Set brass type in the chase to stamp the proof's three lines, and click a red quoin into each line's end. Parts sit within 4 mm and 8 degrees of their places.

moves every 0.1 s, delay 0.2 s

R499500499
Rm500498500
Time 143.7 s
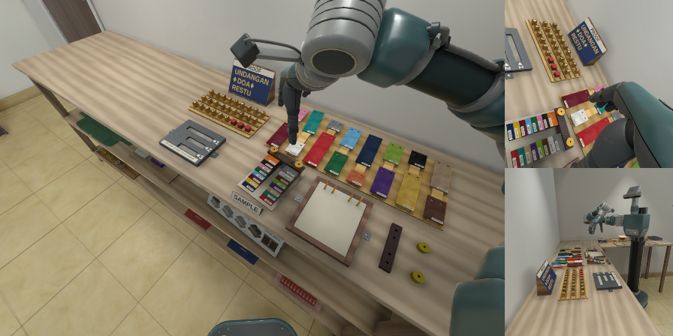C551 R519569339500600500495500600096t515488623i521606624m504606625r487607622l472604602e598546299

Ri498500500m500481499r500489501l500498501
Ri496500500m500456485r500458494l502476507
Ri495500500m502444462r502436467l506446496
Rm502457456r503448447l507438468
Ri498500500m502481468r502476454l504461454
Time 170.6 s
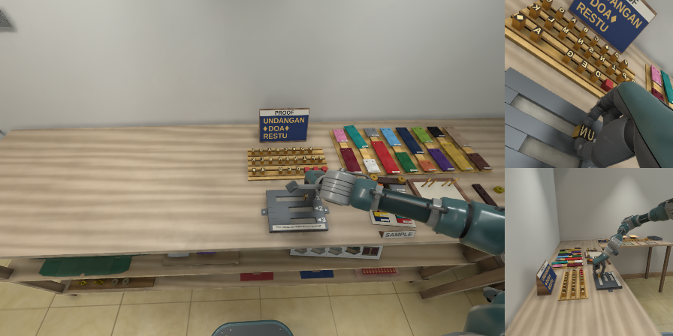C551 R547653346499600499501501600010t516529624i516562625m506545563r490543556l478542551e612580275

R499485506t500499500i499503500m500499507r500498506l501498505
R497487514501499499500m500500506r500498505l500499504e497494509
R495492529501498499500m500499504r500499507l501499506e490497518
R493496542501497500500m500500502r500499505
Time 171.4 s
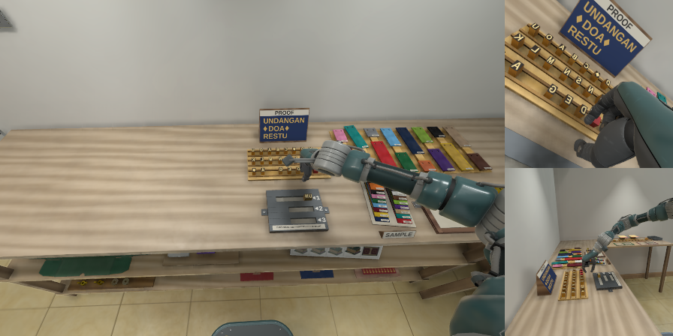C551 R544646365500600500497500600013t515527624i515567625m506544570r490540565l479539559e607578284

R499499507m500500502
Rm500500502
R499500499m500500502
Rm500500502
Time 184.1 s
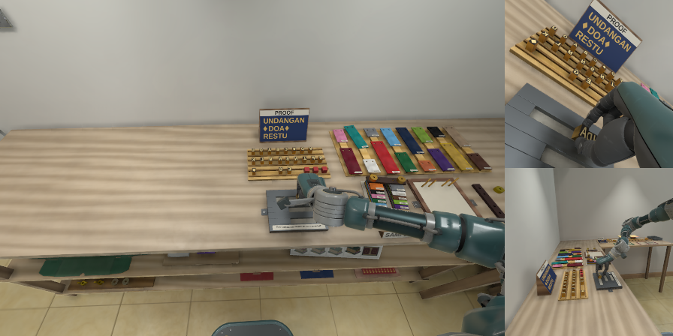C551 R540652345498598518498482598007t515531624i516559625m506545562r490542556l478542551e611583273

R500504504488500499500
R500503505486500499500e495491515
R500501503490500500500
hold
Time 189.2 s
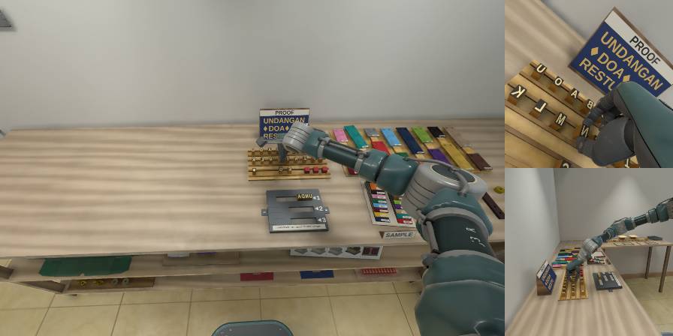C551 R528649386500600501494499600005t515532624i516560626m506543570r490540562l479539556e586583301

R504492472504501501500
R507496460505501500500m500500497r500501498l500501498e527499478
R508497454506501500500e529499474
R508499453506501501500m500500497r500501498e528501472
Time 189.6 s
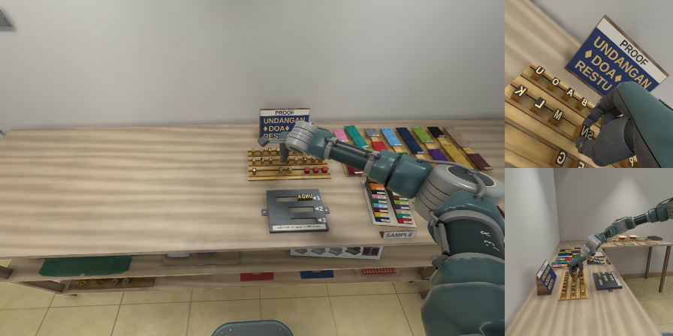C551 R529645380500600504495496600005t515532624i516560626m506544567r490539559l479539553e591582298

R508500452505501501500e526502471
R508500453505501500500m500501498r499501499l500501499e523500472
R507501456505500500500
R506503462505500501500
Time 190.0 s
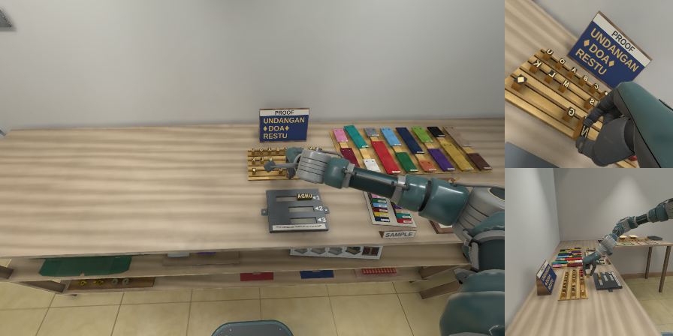C551 R533645359499599514497486599005t515532624i516560626m507544564r491541557l479540552e605582284

R504505473r500502499l500501499
R502505483502501500500
R500504492
hold
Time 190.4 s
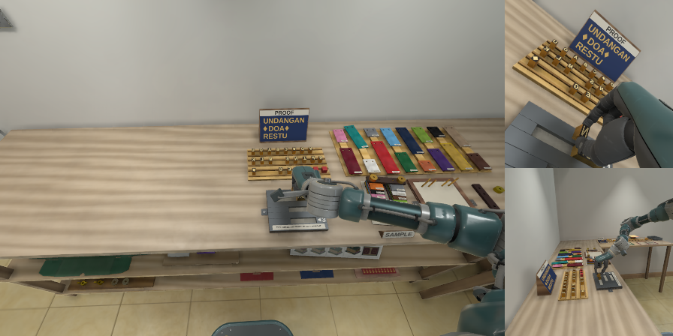C551 R536647346498598520498480598006t515532624i516560625m507545563r490542556l478542551e610583276

hold
R499499499
hold
R500503499501499499500
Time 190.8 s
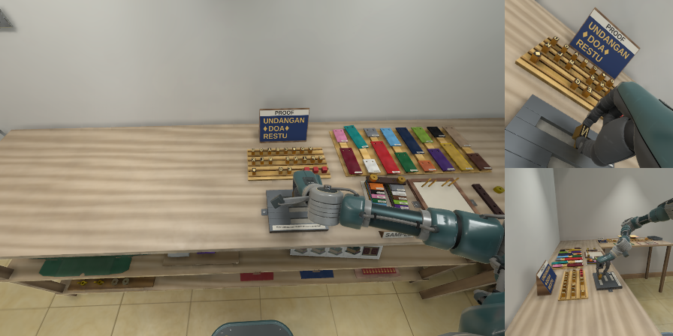C551 R536648345498598520498480598006t515532624i516560625m507545563r490543556l478542551e610584275

R500507499
R500509499501499499500
R500507499
R500505499
R500503499
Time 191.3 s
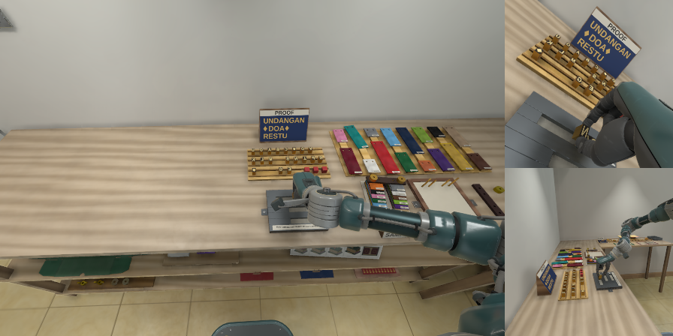C551 R536650345499598521497479598006t515532624i516560625m507545563r490543556l478542551e610585275

R500502498
R500502498
R500502499496500500500
R500503501492500499500
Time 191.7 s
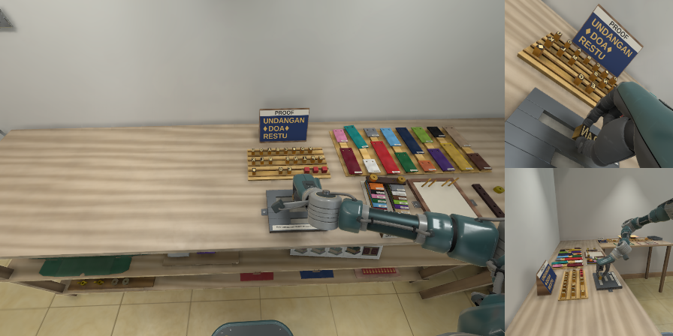C551 R536652344499598521497479598006t515532624i516560625m507545563r490543556l478542551e610585275

R500503504488500499500
R500503505486500499500
R500500503490500500500e497492510
hold
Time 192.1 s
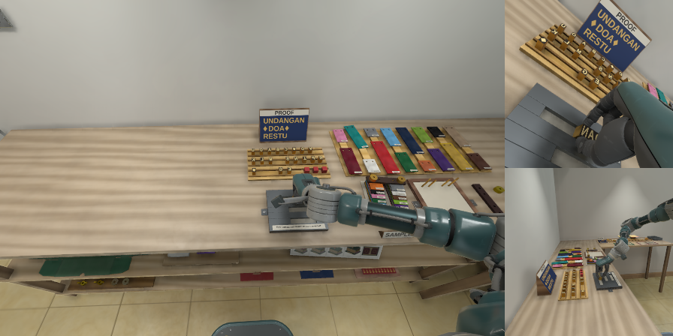C551 R537654345500600508497492600006t515532624i516560625m507545563r490543556l478542551e608584279

R499499499
hold
Rt501509498i501491498
R499500499t500503499i500497499
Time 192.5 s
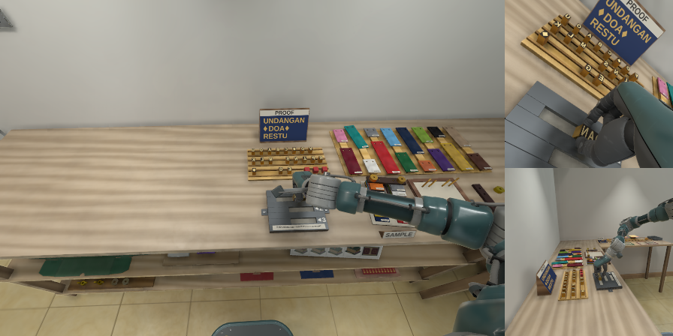C551 R537654346500600502497498600006t515532624i516560625m507545563r490543556l478542551e608582280

Rt500499500i500501500
Rt500499500
Rt500498500i500502500
R499497499t500498500i500502500
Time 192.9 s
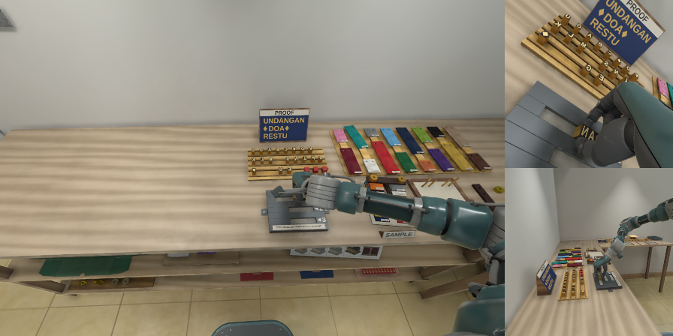C551 R537654346500600502497498600008t515530624i515562626m507545563r490543556l478542551e608583280

R499493499t500495500i499504500
R499488499t500497500i499504500m500500502r500499502l500499501
R499485500m500500504r500500504l500498504
R497484506m500499504r500499503l501497504
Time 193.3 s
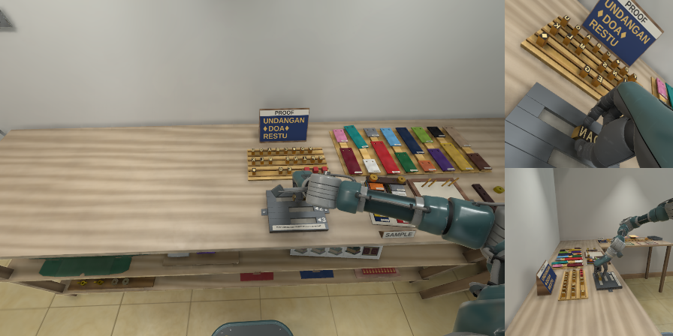C551 R537652346500600502497498600013t515527624i515564626m507545563r490543556l478542551e608582280

R494486515m500499507r500498506l501499505
R487491529r500499504
R482496542499499500500m500501504r500500504l500500503e477501529
R481500545m500500502r500500502l500499502
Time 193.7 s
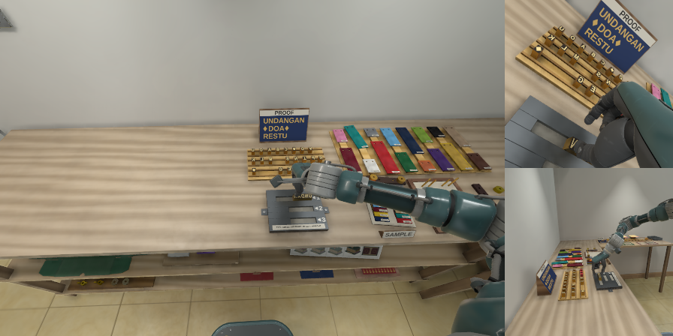C551 R535646350500600502497498600014t514526624i515567626m507543569r490541561l479539556e608580282

R483500541m499500502r500500502l500500502
R487501529500500500500l500500502
R492500518500500500500m500500502r500500502
R497500507
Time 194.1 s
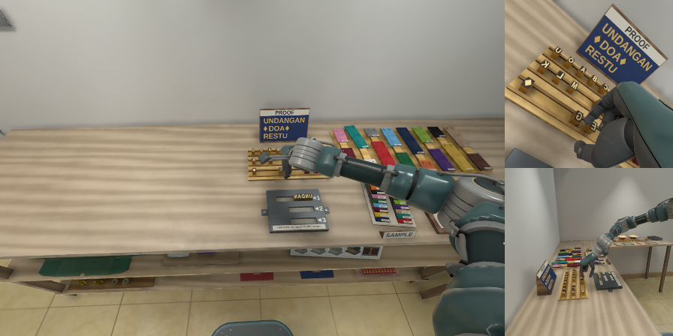C551 R528646368500600501496499600014t514526624i515567626m506543572r490541565l478539559e598582293

hold
hold
R499500499
R499501500
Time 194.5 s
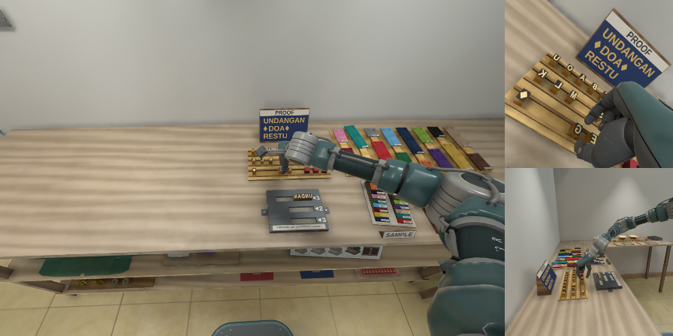C551 R527646371500600501496499600014t514526624i515567626m507543574r490541566l478539560e594582296

R499506503
R499511506
R499514505
R499513502
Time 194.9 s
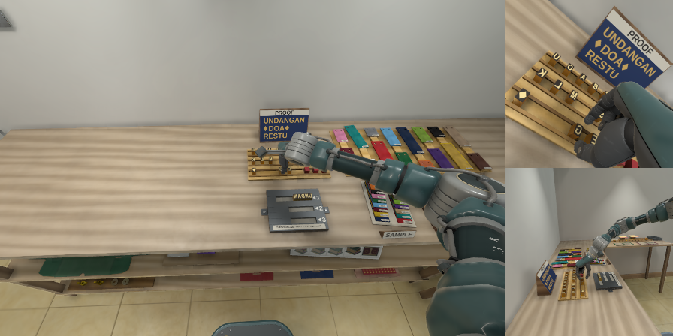C551 R527649373500600500496500600014t514526624i515567626m507543574r490541566l478539560e593583296

R499509500
hold
hold
hold
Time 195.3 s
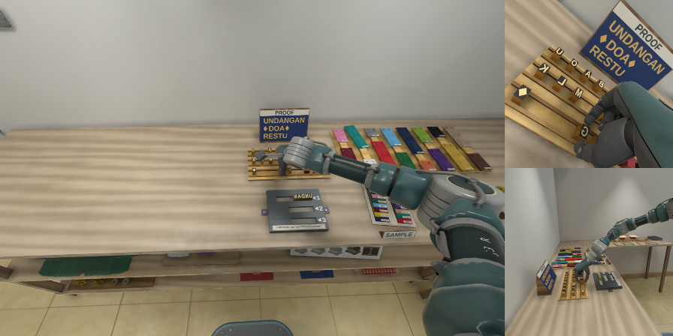C551 R527653373500600501496499600014t514526624i515567626m507543574r490541566l478539560e591585296

Rt501505500i501493500
R499500499
Rt500505500i501493500
Rt500504500i501493500
Rt500502499i500495498
Rt501507498i501491497m500500498r500500498l501500498
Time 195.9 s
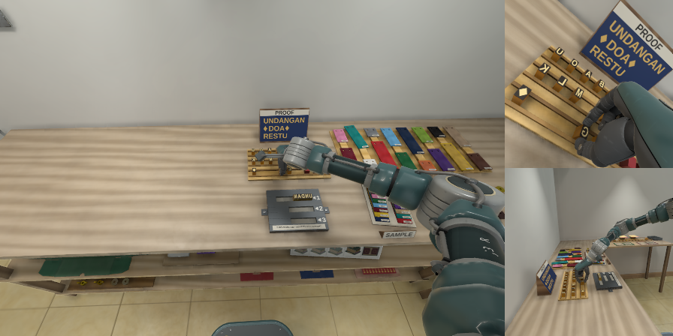C551 R527653374500600501496499600008t515530624i515561626m507543574r490541566l478539560e591585296

R500497499t501511496i502488495m500500497r500500497
R499492499t501512496i502489496l501500497
R499487499t501512497i502488496m500500497r500500497l501500497
R499485498m500500497r500500497e503491502
